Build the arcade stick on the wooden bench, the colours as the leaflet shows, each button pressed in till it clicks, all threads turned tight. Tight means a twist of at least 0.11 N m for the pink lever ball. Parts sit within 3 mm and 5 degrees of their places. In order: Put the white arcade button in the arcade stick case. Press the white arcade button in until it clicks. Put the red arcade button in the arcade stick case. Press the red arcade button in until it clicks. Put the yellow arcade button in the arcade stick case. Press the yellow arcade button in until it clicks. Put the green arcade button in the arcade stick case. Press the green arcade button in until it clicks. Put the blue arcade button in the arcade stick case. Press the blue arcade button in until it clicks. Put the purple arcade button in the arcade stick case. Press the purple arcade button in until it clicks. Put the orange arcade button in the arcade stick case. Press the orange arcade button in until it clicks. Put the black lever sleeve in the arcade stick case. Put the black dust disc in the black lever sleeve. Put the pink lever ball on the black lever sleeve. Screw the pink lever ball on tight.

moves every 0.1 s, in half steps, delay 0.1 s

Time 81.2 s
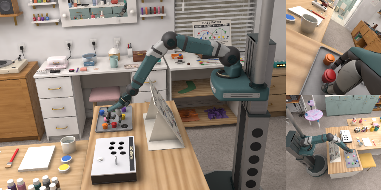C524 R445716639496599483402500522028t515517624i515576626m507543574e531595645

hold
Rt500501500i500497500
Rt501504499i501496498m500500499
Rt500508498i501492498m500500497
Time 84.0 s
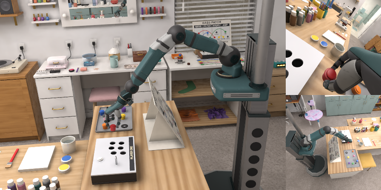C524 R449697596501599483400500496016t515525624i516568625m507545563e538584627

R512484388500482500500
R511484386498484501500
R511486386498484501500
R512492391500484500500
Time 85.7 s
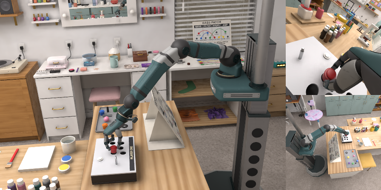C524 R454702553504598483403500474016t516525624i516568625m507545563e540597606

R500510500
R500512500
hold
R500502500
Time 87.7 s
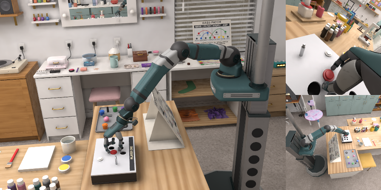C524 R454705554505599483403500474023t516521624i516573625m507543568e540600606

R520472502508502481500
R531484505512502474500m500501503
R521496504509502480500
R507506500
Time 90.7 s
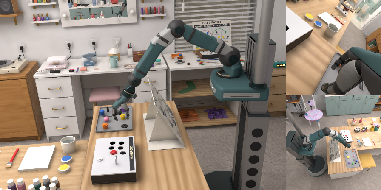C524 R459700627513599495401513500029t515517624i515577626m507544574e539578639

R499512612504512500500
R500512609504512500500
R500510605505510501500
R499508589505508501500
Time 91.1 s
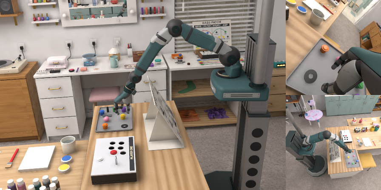C524 R459703650513599497401513509029t515517624i515577626m507544574e538580649

R501508567503508501500
R500504539
hold
hold
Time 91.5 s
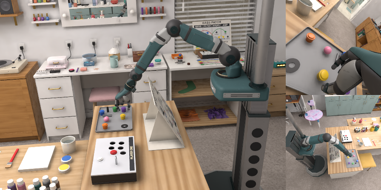C524 R459704664512599498402512515029t515517624i515577626m507544574e538581656

R501500502
R501504502
R495524499
R491546496
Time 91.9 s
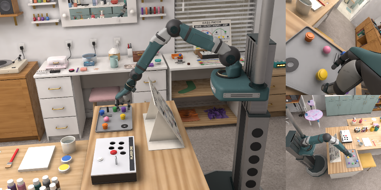C524 R459705665512599498402512515029t515517624i515577626m507544574e538582656

R488554496
R491544496500498500500
R495524496
R499508498
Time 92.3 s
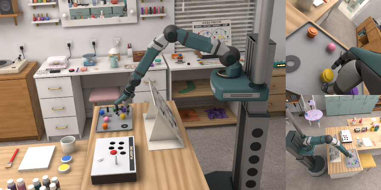C524 R457714664513599498402513514029t515517624i515577626m507544574e534590656

hold
hold
Rt500506500i500493500
Rt500512500i500487500
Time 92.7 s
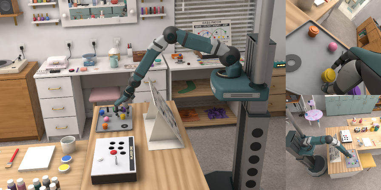C524 R457715664512599498402512514028t515517624i515577626m507544574e534591656

Ri500491500
Rt501504499i501495499m500500499
Rt501506498i501492497m500500497
hold
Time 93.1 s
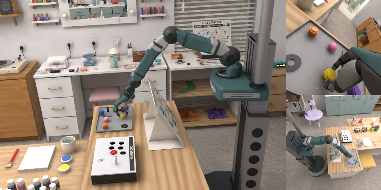C524 R457715664512599498402512514017t515524625i515568626m507544574e534591656

Rt500508498i500492498m500500497
Ri501493499m500500497
R500498500m500500497
R500488500m500500497
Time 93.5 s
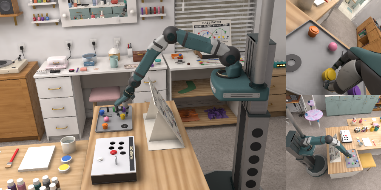C524 R457715664512599498402512514016t515524624i515567625m507544570e534591656

R500476500
R500462500m500500497
R500454500
R500456500m500500497
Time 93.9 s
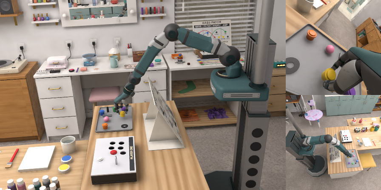C524 R457709664512599498402512514016t515525624i515567625m507544566e535587656

R500464500
R498480501m500501498
R500494500
hold
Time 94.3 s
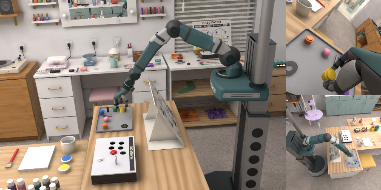C524 R457703664512599498402512514017t515525624i515567625m507545564e538582656

hold
R498496466500494500500
R496492430500488500500
R494488404500482500500
R492486393500480500500
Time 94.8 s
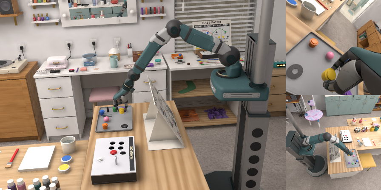C524 R456702657512599499401512510017t515525624i515567625m507545563e538581652

R491484387500480500500
R491484384500480500500
R492486381500480500500
R491486384500480500500
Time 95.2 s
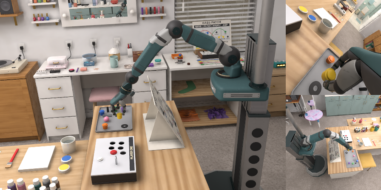C524 R454699634512599501401512495017t515525624i515567625m507545563e538580642

R493486383500482500500
R493484383498482501500
R493484383500482500500
R491486384500482500500
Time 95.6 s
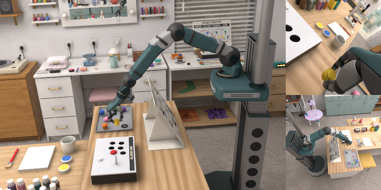C524 R453696610512599502403512481017t515525624i515567625m507545563e538582630

R493486383500482500500
R494486385500482500500
R494488385498482501500
R493494387498484501500
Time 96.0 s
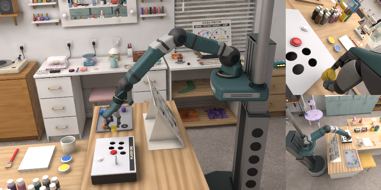C524 R451693586512599504406513468017t515525624i515567625m507545563e539587620

R494512401498486501500
R496528423498490501500
R498534457
R501528486
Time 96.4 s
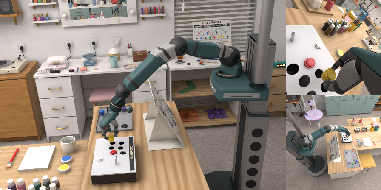C524 R449695566511599505410513458017t515525624i515567625m507545563e538597611

R501520497
R502512499
R500506500
hold
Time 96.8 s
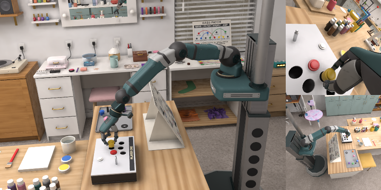C524 R449700564511599505410512458017t515525624i515567625m507545563e538601610

hold
hold
R500504500
R500508500
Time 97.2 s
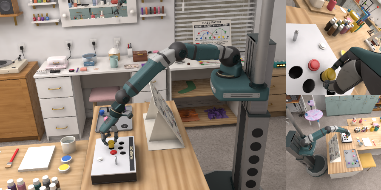C524 R449700564511599505410512458017t515525624i515567625m507545563e538601610

R500510500
R500508500
R500510500
R500512500
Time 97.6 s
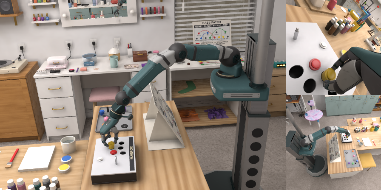C524 R449702564511599505410512458017t515525624i515567625m507545563e537602609

hold
hold
R501500502
hold
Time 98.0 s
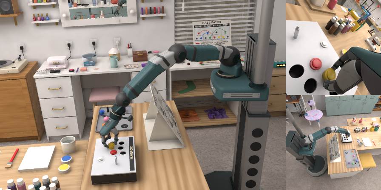C524 R449704564511599505410512458017t515525624i515567625m507545563e537604609

hold
R500500500
R500502500
R500504500
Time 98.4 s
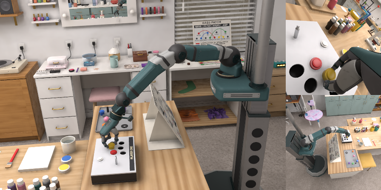C524 R449704564511599505410512458017t515525624i515567625m507545563e537604609

R500504500t501506499i501494499
Rt500502500i500498500
Rt500499500i500501500
Rt500497500i500503500
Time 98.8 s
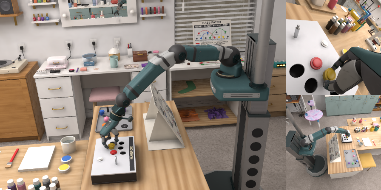C524 R449705564511599505410512458017t515524624i515568625m507545563e537604609

Rt500496500i500504500
hold
Rt500499500
Rt500501500i500502500
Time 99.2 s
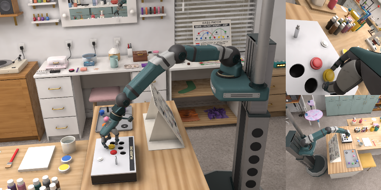C524 R449704564511599505410512458023t515520624i515571625m507545563e537604609

R500498500t500501500
R504486502502498499500i500502500
R510472506502498496500i500502500m500500502
R524474509503500493500t500499500m500499505
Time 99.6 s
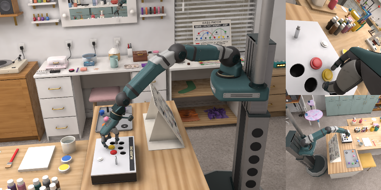C524 R450703564511599505410512458023t515521624i515573625m507545563e537603609

R535486512503500493500m500500506
R526500508501500495500m499500506
R509508504m499500505
R501516502m500499504
